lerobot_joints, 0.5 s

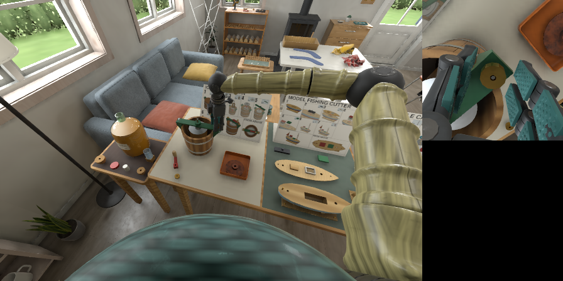R joints 99 29 75 101 95 78 145, 734 -18 971, 0 0 -100, -97 -26 0, 45. Torso joints 694. Base. Head 1 49. Camera 128 1 1539, 66 1 -75, 2 -100 0
{"j1.pos": 98.5, "j2.pos": 29.3, "j3.pos": 74.6, "j4.pos": 100.6, "j5.pos": 95.5, "j6.pos": 77.7, "j7.pos": 144.6, "grip.pos": 40, "t1.pos": 693.5, "forward.pos": 0.0, "left.pos": 0.0, "turn_left.pos": 0.0, "pan.pos": 1.1, "tilt.pos": 48.9}

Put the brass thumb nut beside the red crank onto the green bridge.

{"j1.pos": 99.8, "j2.pos": 28.7, "j3.pos": 76.6, "j4.pos": 102.2, "j5.pos": 96.8, "j6.pos": 79.8, "j7.pos": 136.0, "grip.pos": 40, "t1.pos": 693.5, "forward.pos": 0.0, "left.pos": 0.0, "turn_left.pos": 0.0, "pan.pos": 1.1, "tilt.pos": 48.9}
